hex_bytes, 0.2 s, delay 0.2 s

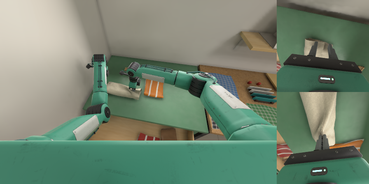R -34 660 480, -4 100 1, 20 0 98, 3. L -278 664 566, -10 99 -6, 19 8 98, 36. Base. Head 0 55. Camera 1505, 0 82 57, 100 0 0

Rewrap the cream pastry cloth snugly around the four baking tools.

800800800800800800D69800800800800800800AC3800800800800800
